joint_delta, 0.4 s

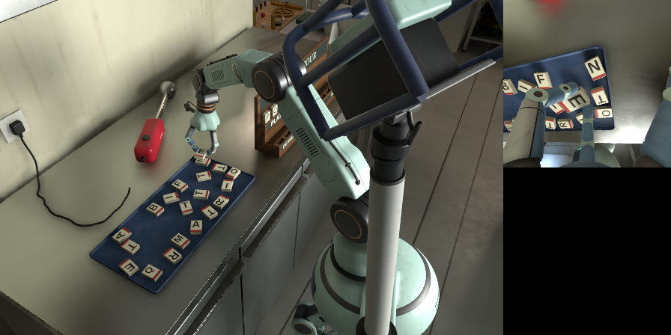R joints 32 35 79 15 58 107, 507 -281 89, 10 11 -99, -83 -53 -14, 92, tips 0 -24 146, 98 57 127, -21 13 146. Torso joints 268. Base. Camera 24 723 971, 22 -72 -66, -96 -29 -1

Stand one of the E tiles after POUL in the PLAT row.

R651381612691548132485t500506498i500500500m506492497 B500500500
